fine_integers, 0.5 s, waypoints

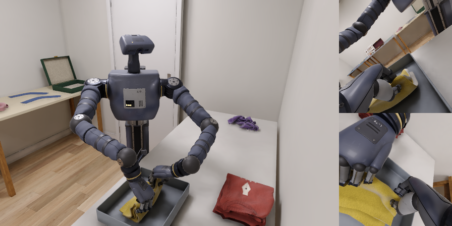R 622 35 73, -15 -24 -96, 51 82 -28, 6, tips 17 39 123, 20 61 126, 4 60 126, -12 54 122, -28 54 109. L 502 109 72, -13 -25 -96, 45 85 -28, 4, tips 20 -43 122, 20 -63 126, 3 -60 126, -13 -56 123, -28 -55 110. Base. Camera 1322 60 742, -93 11 -36, 11 99 2
62172,3491,7312,-8307,-29144,4182,644,1653,3879,12296,1988,6094,12612,388,5953,12588,-1245,5366,12227,-2770,5449,10922,50217,10894,7201,-7386,-29502,4252,401,1967,-4256,12205,2043,-6326,12625,323,-5987,12581,-1304,-5625,12271,-2776,-5526,10957,0,0,0

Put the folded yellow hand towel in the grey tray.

63547,5433,4483,-8369,-29339,3635,0,1902,6559,11046,2013,4214,11889,417,5052,12122,-1173,4896,12031,-2764,5445,10923,51486,12912,4439,-7406,-29697,3567,0,1896,-6477,11090,2007,-4381,11888,416,-5029,12142,-1270,-5505,12157,-2773,-5510,10953,-15,0,-7
